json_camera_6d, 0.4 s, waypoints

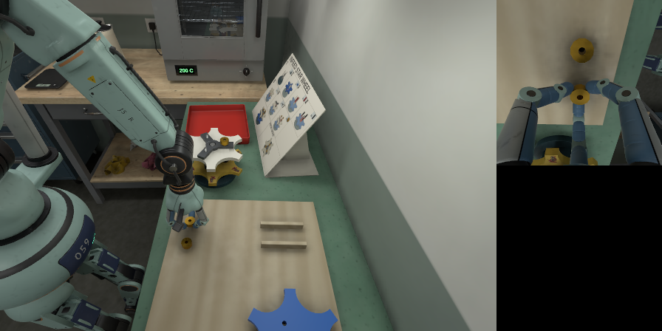R -160 154 691, -4 72 69, -88 -35 32, 21, tips 0 -18 145, 18 9 145, -17 9 145. Base. Camera 631, 3 -72 -70
{"arm": {"position": [-0.160, 0.154, 0.691], "rotation": [-0.473, 0.600, -0.646, -0.880, -0.352, 0.318], "gripper": 0.021, "thumb": [0.000, -0.018, 0.145], "index": [0.018, 0.009, 0.145], "middle": [-0.017, 0.009, 0.145]}, "base": [0.000, 0.000, 0.000]}

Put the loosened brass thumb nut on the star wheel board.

{"arm": {"position": [-0.160, 0.162, 0.699], "rotation": [-0.473, 0.601, -0.644, -0.880, -0.349, 0.321], "gripper": 0.031, "thumb": [0.000, -0.024, 0.145], "index": [0.022, 0.012, 0.145], "middle": [-0.022, 0.011, 0.145]}, "base": [0.000, 0.000, 0.000]}
